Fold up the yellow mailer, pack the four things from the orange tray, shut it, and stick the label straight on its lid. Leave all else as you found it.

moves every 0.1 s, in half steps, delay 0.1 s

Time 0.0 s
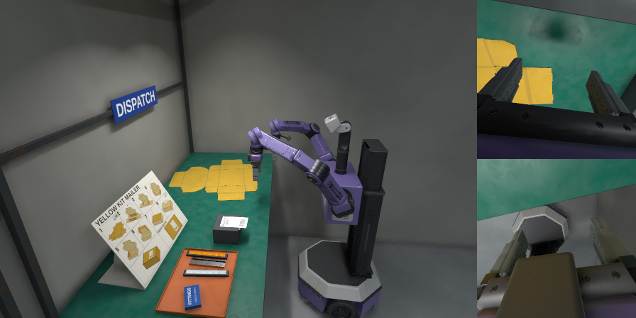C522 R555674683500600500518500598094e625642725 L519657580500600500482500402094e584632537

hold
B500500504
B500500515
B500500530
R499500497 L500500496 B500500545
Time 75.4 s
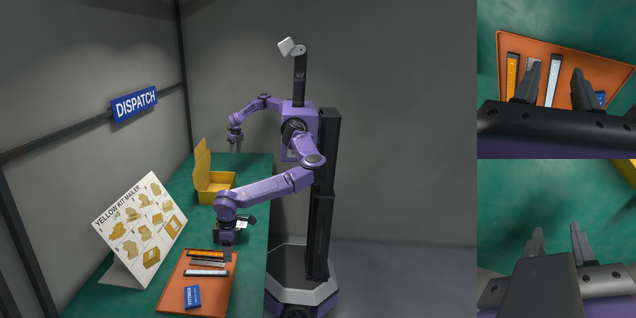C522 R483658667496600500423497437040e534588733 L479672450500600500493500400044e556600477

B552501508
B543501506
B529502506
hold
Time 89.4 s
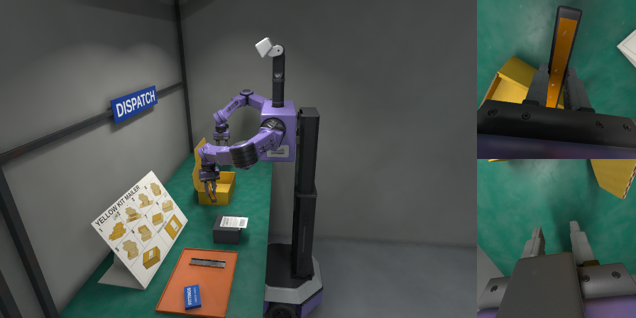C522 R469652661500600500401500515040e511580732 L460667561500600499403500477025e496587490

L510502636502546501500e390484593
L511502634502546501500
L511506634503542499500
L513512630503536499500e419500615
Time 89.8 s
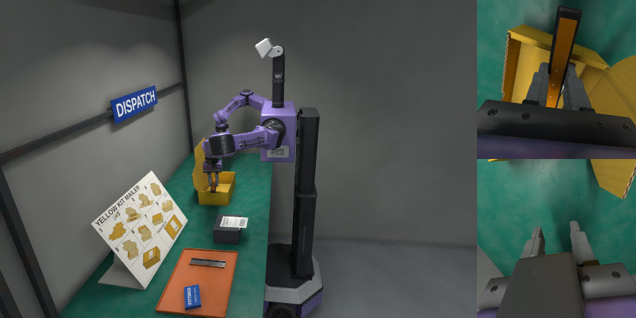C522 R469652661500600500401500515040e511581732 L462668585500600499400500505025e477584508

L514536617503522499500e432518611
L513564598e448540599
L508596561502502501500e465556572
L504612527e482566545
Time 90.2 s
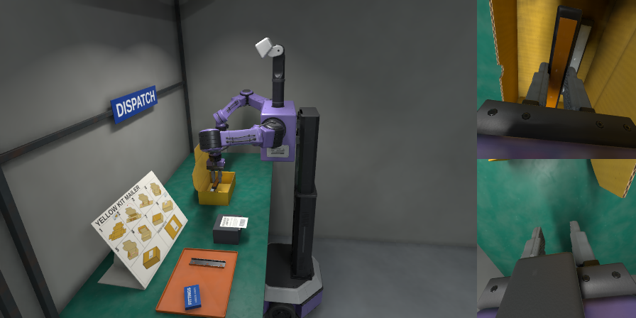C522 R469652661500600500401500515040e511581732 L464678603501600499401501515025e466589527

L502596505e494558519
L501568498
L498532499
L500514500
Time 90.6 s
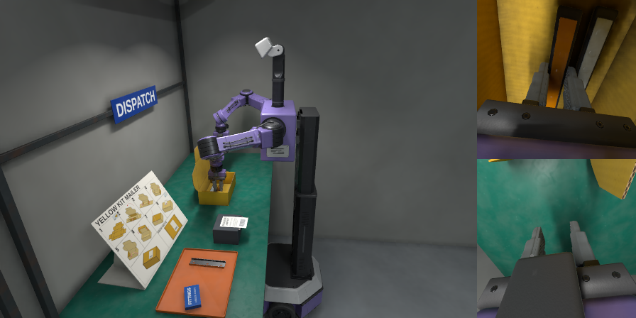C522 R469652661500600500401500515040e511580732 L465692604501600500401501515025e465598530

hold
hold
hold
L498498499500500500510
L498492499500500500506
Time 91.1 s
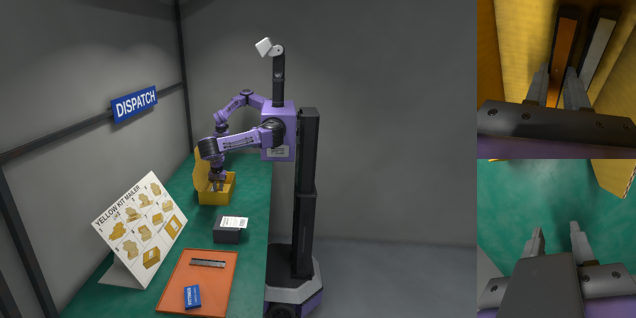C522 R469652661500600500401500515040e511580732 L464693604500600500401500515033e465598530

L500466496
L500438488
Re500502500 L496416466e518452451
L491410441500498500500e532452424
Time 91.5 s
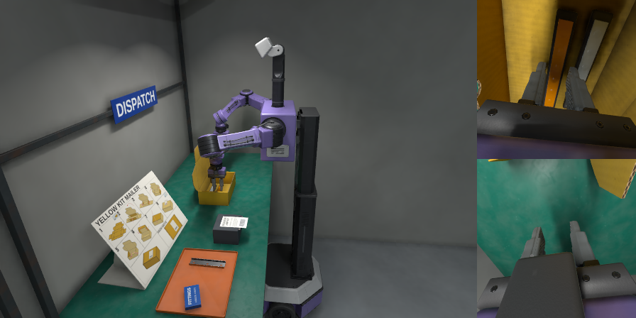C522 R469652661500600500401500515040e511580732 L464685603500600500401500515031e466594528

L489418416500488500500e548458403
L487432399500476500500
L485454389498466499500
L485470382498460499500
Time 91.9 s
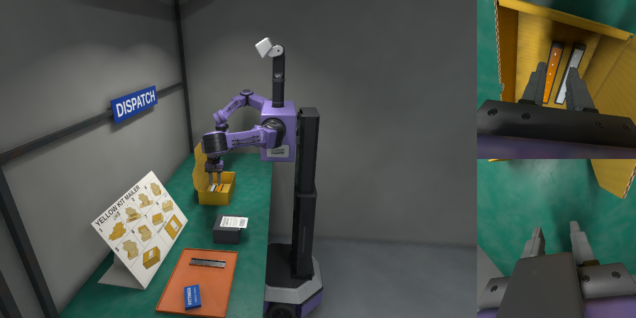C522 R469652661500600500401500515040e511581732 L461670585499600501400499503031e477585508

L485484378499458497500e591506404
L484492375498456499500e596518411
L485496373498456499500e602524421
L488498372498458499500e605526432
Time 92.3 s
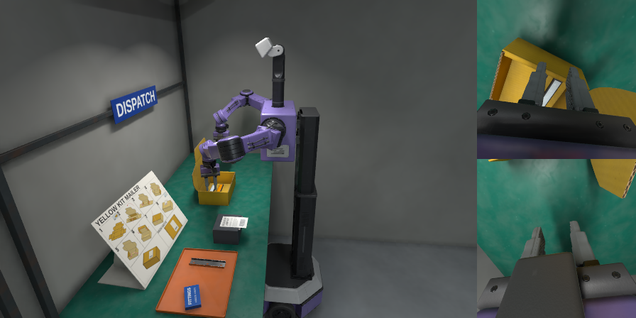C522 R469652661500600500401500515040e511580732 L458668563500600501403500477031e494587491

L494500374498458499500
L500500375498458499500
L507502374498458499500
L513504372498458499500
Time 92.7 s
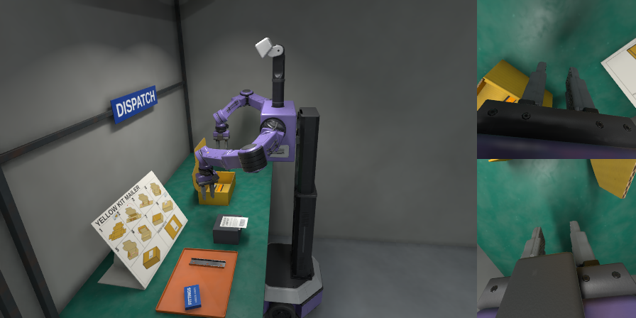C522 R469652661500600500401500515040e511581732 L458668540500600501412500452031e514593481

L513504372498458499500
L513506372498458499500
L513504372498458499500
L514504371498458499500
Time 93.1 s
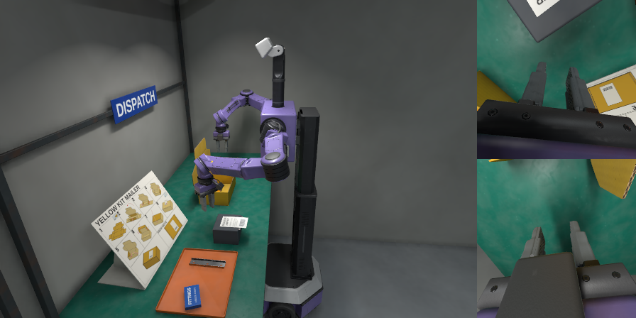C522 R469652661500600500401500515040e511581732 L460668518500600501427500431031e533600479

L515504372498456499500
L514504373498456499500
L514504373498458499500
L513506372498458499500
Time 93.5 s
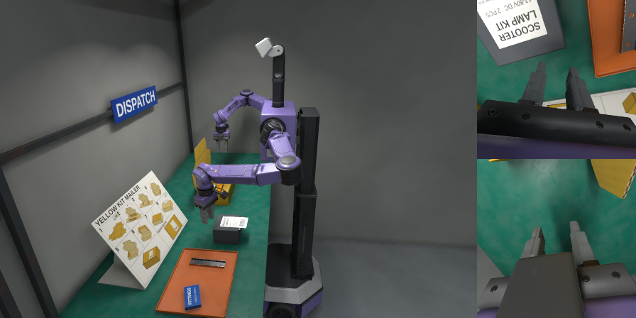C522 R470652661500600500401500515040e511581732 L462669495500600501448501414031e544603480

L509514375498460499500
L503526378498460499500
L499538381498460499500
L495542388497462501500
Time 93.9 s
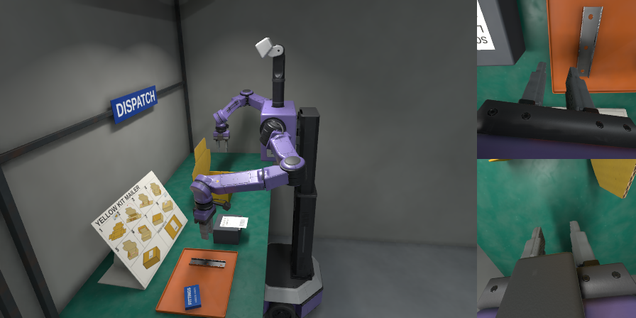C522 R470652661500600500401500515040e511581732 L463672476500600501468501405031e546604480

L497530423497474501500
hold
L500502491
hold
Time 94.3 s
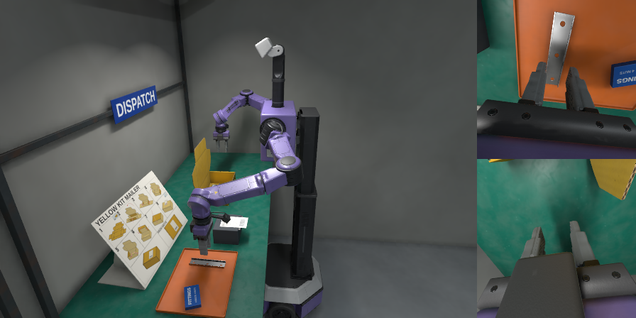C522 R469652661500600500401500515040e511581732 L462677463500600500482501402031e542603480

L500500500
L500504500500500500519
L503520499
L507538499
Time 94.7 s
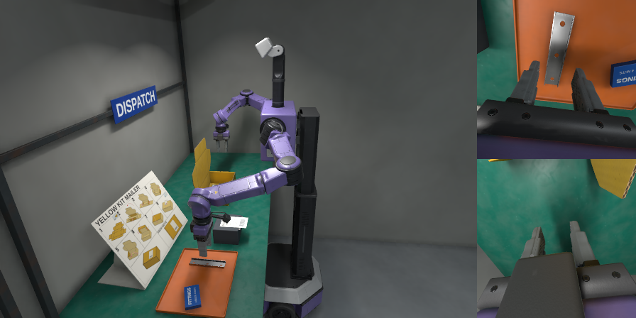C522 R469652661500600500401500515040e511581732 L462678463500600500482500402050e542603480

L507554499
L504558500
L500558500
L500554500e482506499
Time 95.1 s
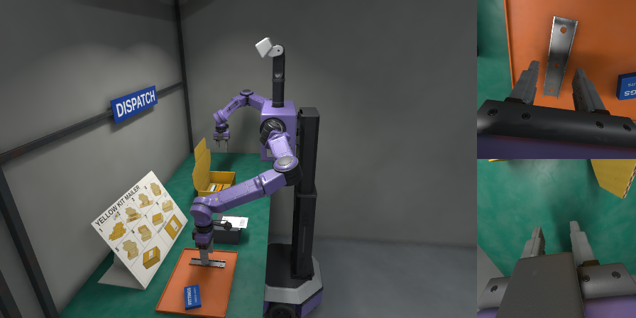C522 R469652661500600500401500515040e511581732 L463688463500600500482500402050e540603479

L500536500
hold
hold
hold
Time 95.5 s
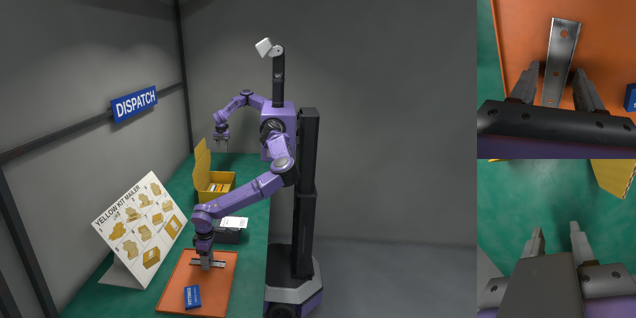C522 R469652661500600500401500515040e511581732 L463692463500600500482500402050e538604479

hold
L500500500500500500460
L500500500500500500460
L500500500500500500460
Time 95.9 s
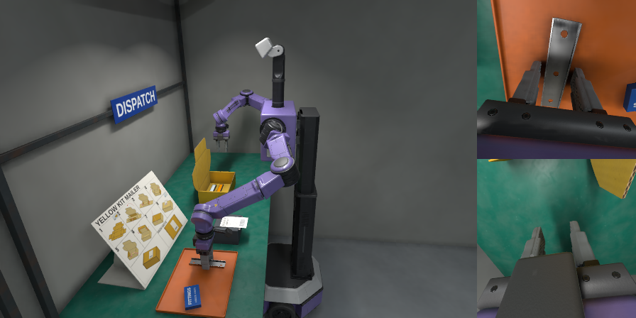C522 R469652661500600500401500515040e511581732 L463692463500600500482500402032e538604479

L500500500500500500490
L500494500500500500490
L500470500500500500490
L501438503500502500500
L502408517500516500500
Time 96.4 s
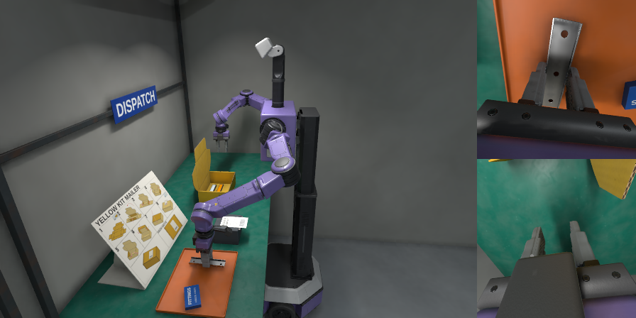C522 R469652661500600500401500515040e511581732 L463688463500600500482500402031e540604480

L504394534500530500500
L504400564500542500500
L504418589501544498500
L505452612501544498500
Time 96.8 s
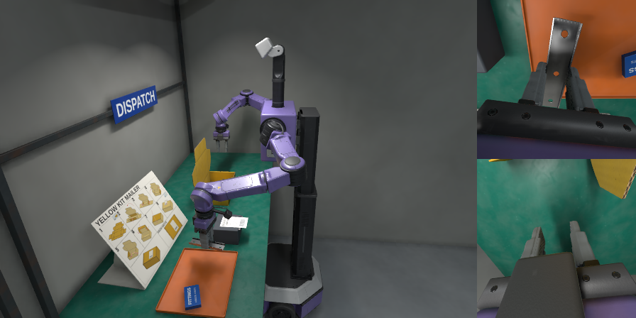C522 R470652661500600500401500515040e511581732 L464670472499600500461499408031e547604480

L504478625501544498500e506500501
L505496633501546498500e496504500
L504498634501546498500
L504500634501544498500
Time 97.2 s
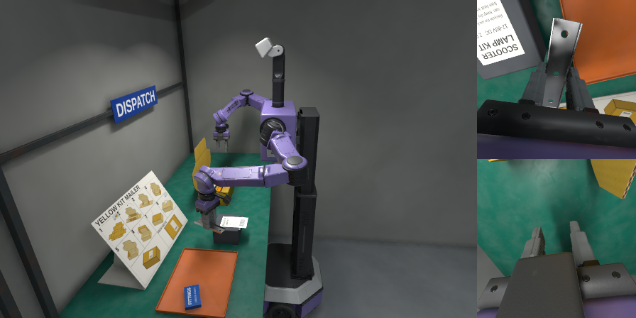C522 R469652661500600500401500515040e511581732 L465668495500600499437500422031e547604480

L502498633502544501500
L505500633502544501500
L505498633502546501500
L505498633501544498500
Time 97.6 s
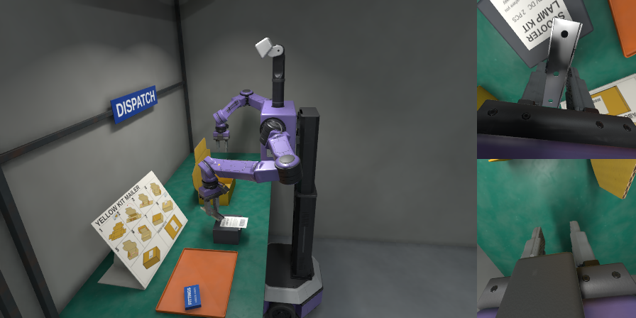C522 R469652661500600500401500515040e511581732 L465667519499600499418499442031e538601479

L505498633501544498500
L505500633501544498500
L507500634502544501500
L510500633502542501500
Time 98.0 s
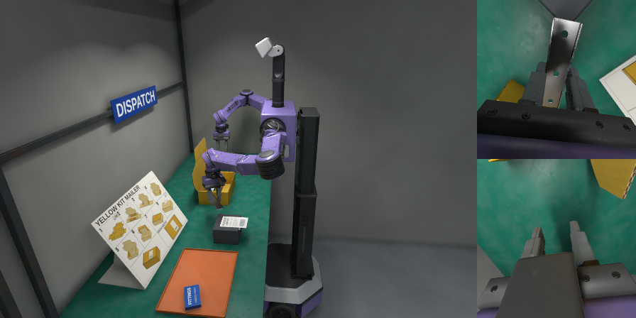C522 R469652661500600500401500515040e511581732 L466667543500600499406500467031e519595480

L514500633503540499500
L518502633503538499500
L519502631503538499500
L519502631502538501500e374468593
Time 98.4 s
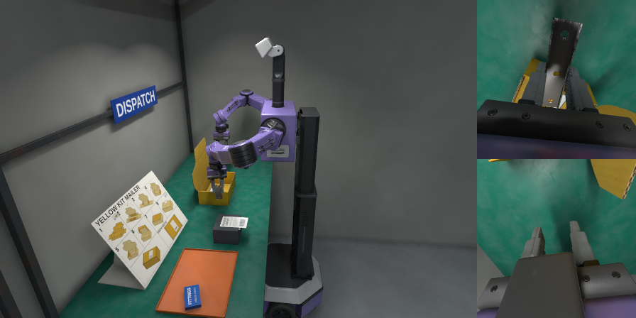C522 R469652661500600500401500515040e511581732 L469668566500600499400500490031e494587491

L519502631500536500500e382480604
L521506632501532498500
L519514629503528499500
L517536614503518499500
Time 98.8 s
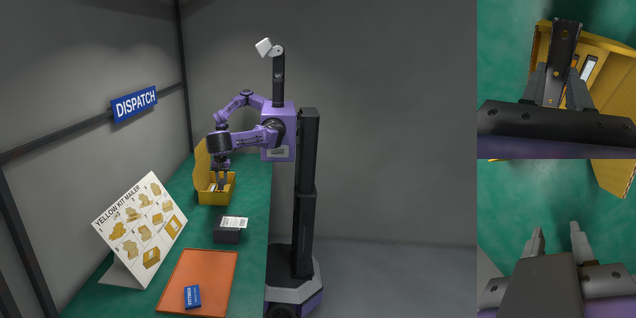C522 R469652661500600500401500515040e511581732 L472669590500600499401500511031e474583512

L515564593e443536604
L510596558e462564573
L504612525e481574542
L502596505e493562521
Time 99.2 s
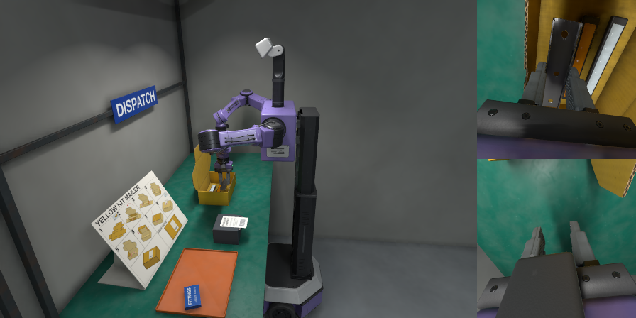C522 R469652661500600500401500515040e511580732 L474684602501600499401501515031e466592528

L501566498
L500532500
hold
hold
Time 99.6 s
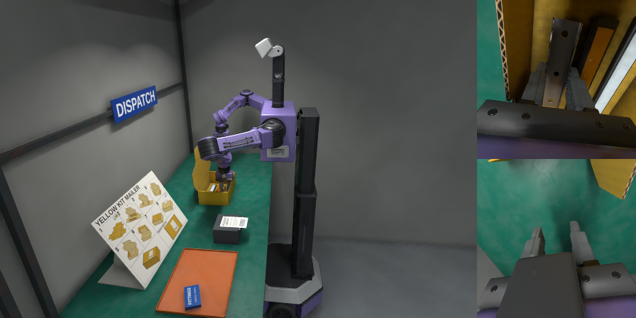C522 R469652661500600500401500515040e511581732 L475693602500600500401500515031e466598529

hold
hold
L500498500500500500510
L501492498500500500506
L500466496
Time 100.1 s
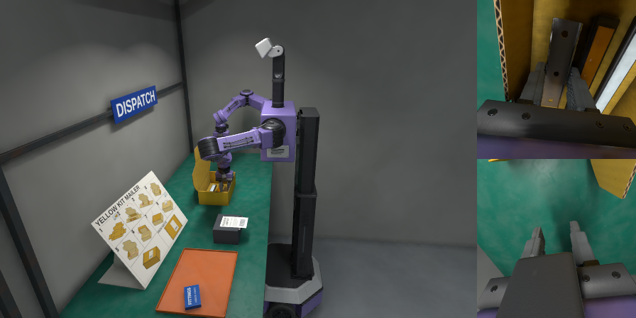C522 R469652661500600500401500515040e511581732 L475692602500600500401500515041e465597529

L498438487
L494414465e521448445
L491408441e537448420
L489418412497498501500e555454395
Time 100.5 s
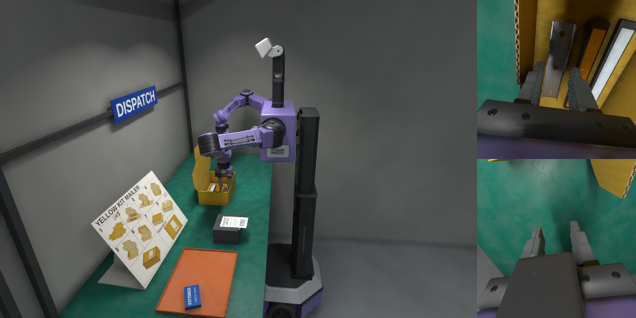C522 R469652661500600500401500515040e511581732 L474681599500600500401500515037e469589520

L486432397497496501500e570464392
L484454384496494500500e585480387
L482472379494494499500e594500394
L483486372493492501500
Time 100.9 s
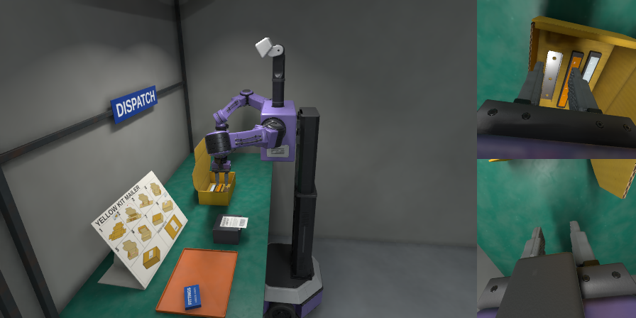C522 R469652661500600500401500515040e511580732 L471669580499600499401499512037e483585500

L482494370493492501500
L484496371493492501500
L482498370493492501500
L484500371493494501500
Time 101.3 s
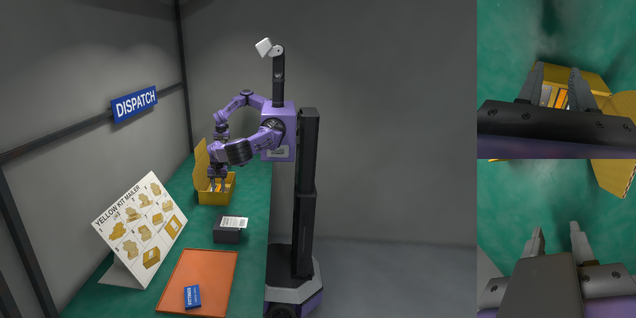C522 R469652661500600500401500515040e511581732 L468668557499600496400499508037e505590485

L485502369493494501500
L487504370493492501500
L487504370493492501500
L487504370493492501500
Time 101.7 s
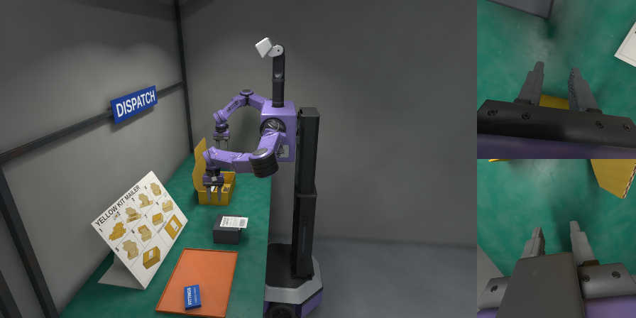C522 R469652661500600500401500515040e511581732 L465668534498600493400499503037e526598479

L486502367493494501500e576522498
L488502368493492501500e563518502
L488502368493492501500
L487502370493492501500
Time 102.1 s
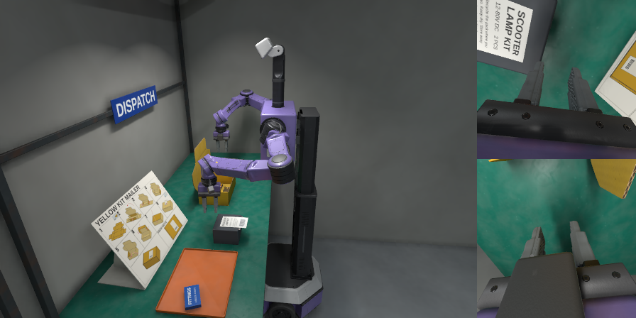C522 R469652661500600500401500515040e511581732 L462668511498599490400498499037e539602479

L486502367495494502500
L488502368495494502500
L488504368495492502500
L487502370493492501500
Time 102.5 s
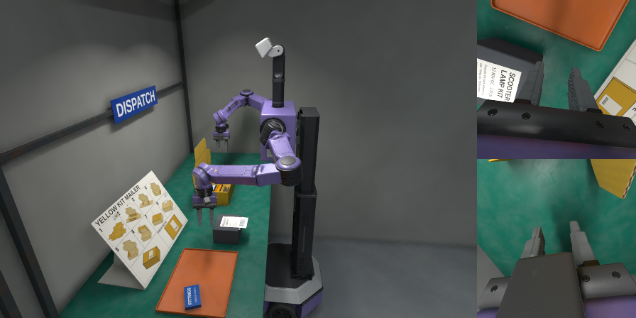C522 R469652661500600500401500515040e511581732 L460668487498599488400497495037e543604480

L487502370493492501500
L487502370493492501500
L488502368495492502500
L488502368493494501500e471498498
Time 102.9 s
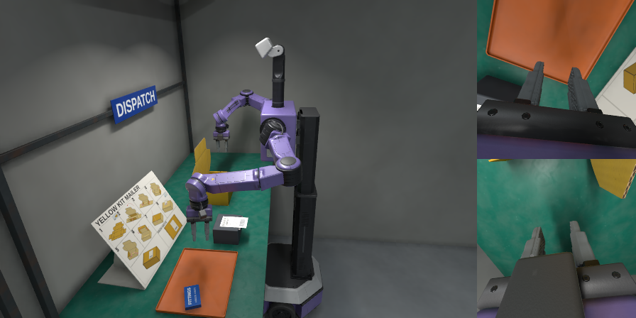C522 R469652661500600500401500515040e511581732 L457669464498599484401497490037e540603479

L488504368493494501500
L488512372493494501500
L489522373495492502500
L492534377495492502500
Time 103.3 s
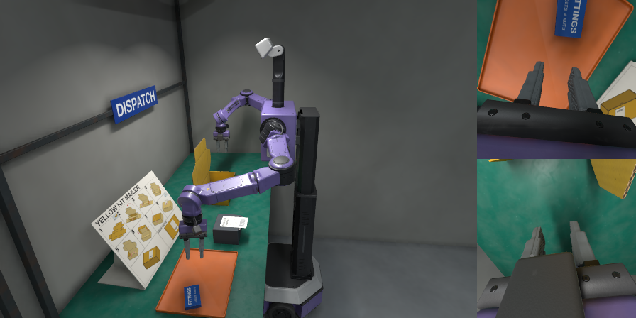C522 R469652661500600500401500515040e511581732 L454671441499598482401496486037e531601479

L494538385495494502500
L497526418493496501500
L499510456
hold
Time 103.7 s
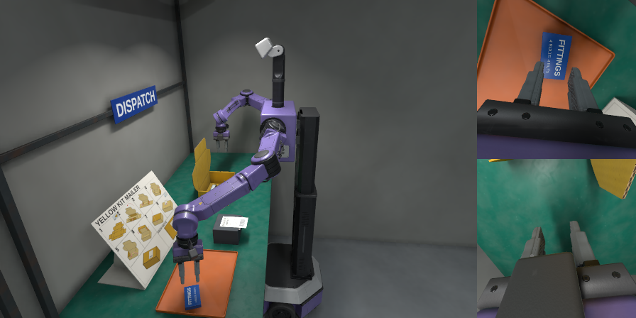C522 R469652661500600500401500515040e511581732 L453676423500598480402496482037e518595480

L502498496
L501498498499500502500
hold
hold
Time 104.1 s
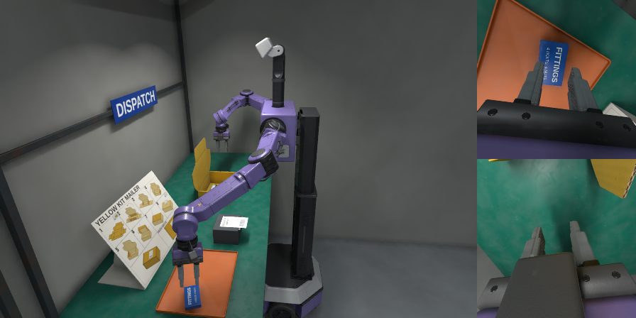C522 R470652661500600500401500515040e511581732 L453676422499598479402495482037e519596480

L501522507501496494533
L504540514501492489500
L502556513
L502558505
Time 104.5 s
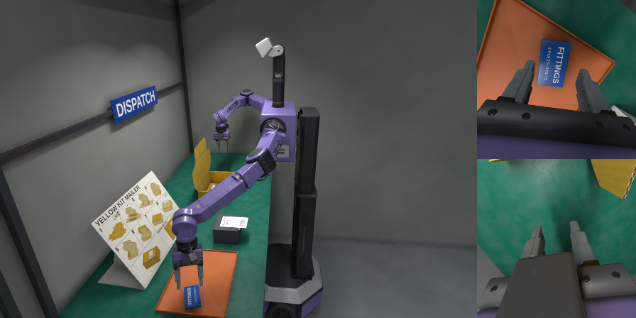C522 R470652661500600500401500515040e511581732 L454681424503598479402499479070e512594482

L500558500
L501554498500500500500
L500536500
hold
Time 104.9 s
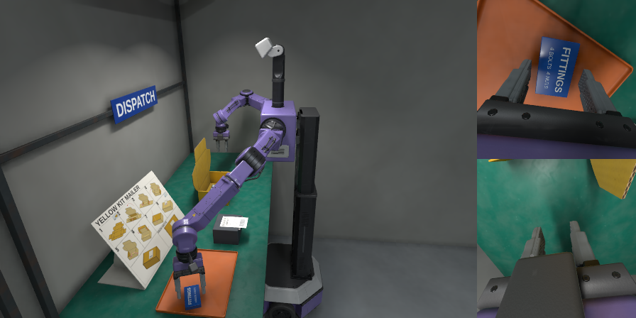C522 R469652661500600500401500515040e511581732 L454691424504598480402500478070e505597485

hold
hold
hold
hold
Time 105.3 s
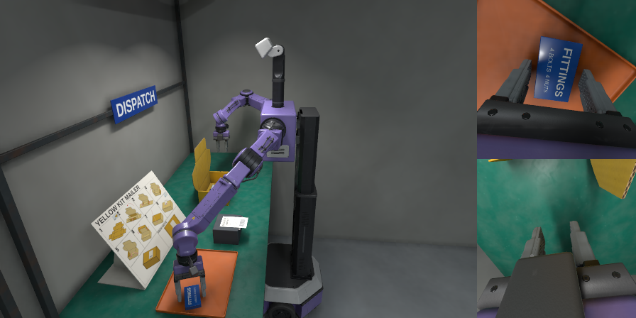C522 R469652661500600500401500515040e511581732 L454692424504598479402500478070e505597485

hold
L500500500500500500460
L500500500500500500460
L500500500500500500460
L500500500500500500490
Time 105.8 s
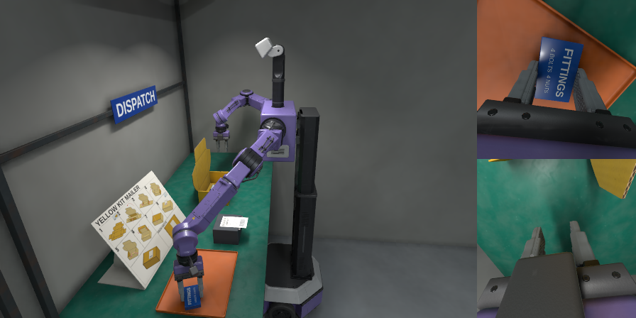C522 R469652661500600500401500515040e511581732 L454692424504598480402500478051e504597485

L500482500500500500490
L502452501500500500490
L501422510501502498500
L503400529503506499500
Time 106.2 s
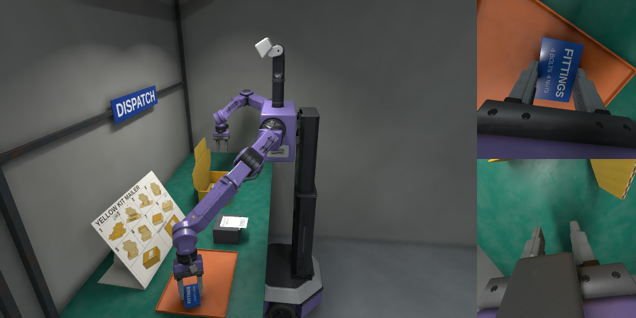C522 R469652661500600500401500515040e511581732 L454687424504598479402500478051e510594483

L500400555501508498500e609530475
L497412580500510500500e603546486
L498436599498510499500
L498464617498510499500
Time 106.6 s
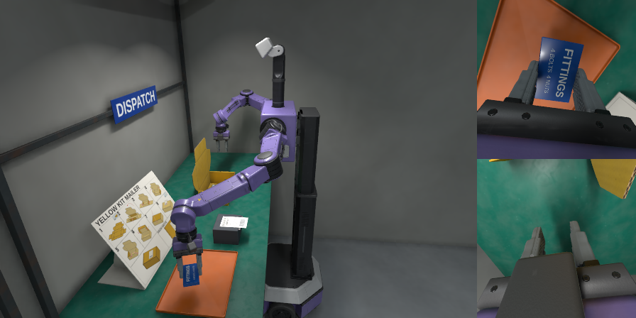C522 R470652661500600500401500515040e511581732 L454671435503598480401500484051e528601479

L499486627501510498500
L501498632501510498500
L502500633503510499500
L501500635503510499500
